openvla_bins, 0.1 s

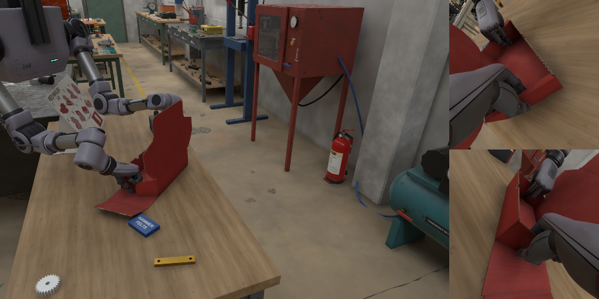R -337 143 1137, 17 87 46, 63 -46 63, 0, tips 16 39 124, 21 50 125, 5 53 125, -12 44 56, -27 35 61. L -237 25 1334, 13 79 60, 26 -61 75, 3, tips 12 -34 125, 21 -51 124, 5 -52 122, -12 -43 55, -28 -40 51. Base. Camera 1447, 1 -89 -45

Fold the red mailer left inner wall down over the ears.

128 128 128 128 128 128 0 128 128 128 128 128 128 128 128 128 128 128 128 128 128 128 128 127 127 120 134 125 0 127 130 130 128 127 129 128 127 129 128 128 128 128 128 128 128 128 128
